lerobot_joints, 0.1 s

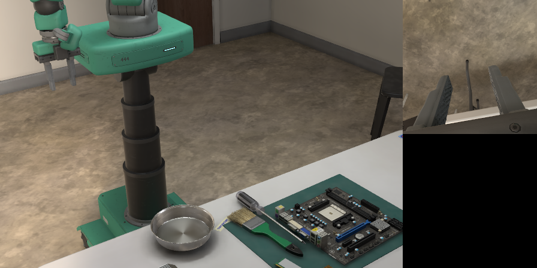R joints 45 8 9 28 -22 14 -37, 341 -358 269, 5 0 -100, 0 100 0, 46. Torso joints 393. Camera 1759 -755 846, -77 44 -46, 52 86 -4
{"j1.pos": 44.6, "j2.pos": 8.5, "j3.pos": 9.4, "j4.pos": 27.9, "j5.pos": -22.1, "j6.pos": 14.1, "j7.pos": -36.7, "grip.pos": 42, "t1.pos": 393.4}

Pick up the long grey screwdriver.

{"j1.pos": 42.2, "j2.pos": 8.5, "j3.pos": 9.4, "j4.pos": 29.4, "j5.pos": -20.4, "j6.pos": 10.7, "j7.pos": -34.3, "grip.pos": 42, "t1.pos": 393.4}
